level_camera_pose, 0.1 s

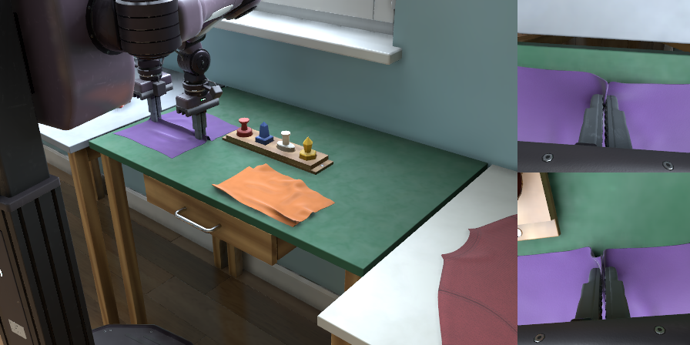R -182 672 1476, 0 100 0, -69 0 -72, 3. L -323 672 1606, 0 100 0, 69 0 72, 3. Base. Camera 1430, -2 47 88, 100 4 0
R454668619500600500431500428003 L419668651500600500569500572003 B500500500

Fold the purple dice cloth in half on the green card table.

R454660619500600500431500428006 L419660652500600500569500572005
